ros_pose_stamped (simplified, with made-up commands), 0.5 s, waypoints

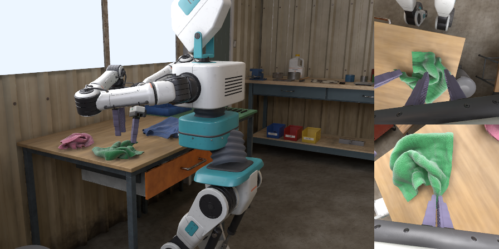R 451 11 838, -6 30 -95, 78 -58 -23, 5. L 391 168 926, 1 -8 -100, -32 95 -8, 41. Base. Camera -670 1351 1303, 51 -83 -22, -85 -52 0
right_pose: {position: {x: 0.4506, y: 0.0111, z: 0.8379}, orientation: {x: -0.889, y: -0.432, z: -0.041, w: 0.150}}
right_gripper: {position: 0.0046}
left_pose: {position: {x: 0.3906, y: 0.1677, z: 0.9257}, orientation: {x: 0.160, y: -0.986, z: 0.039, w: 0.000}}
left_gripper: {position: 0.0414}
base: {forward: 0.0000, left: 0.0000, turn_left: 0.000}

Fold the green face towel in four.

right_pose: {position: {x: 0.4593, y: -0.0043, z: 0.8419}, orientation: {x: -0.876, y: -0.425, z: -0.059, w: 0.220}}
right_gripper: {position: 0.0000}
left_pose: {position: {x: 0.3857, y: 0.1341, z: 0.9109}, orientation: {x: 0.317, y: -0.948, z: 0.026, w: -0.001}}
